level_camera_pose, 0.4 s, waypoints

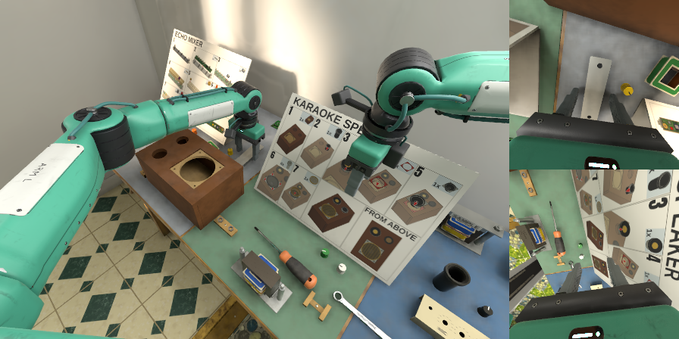R 207 374 315, 1 100 0, 69 0 73, 50. L -25 571 609, 1 100 0, -79 1 61, 59. Base. Camera 597, 0 73 68, 100 0 0
R552593329501600500569500573050 L494643402501600500421501561059 B500500500

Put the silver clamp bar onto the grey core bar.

L494646402501600500421501561059
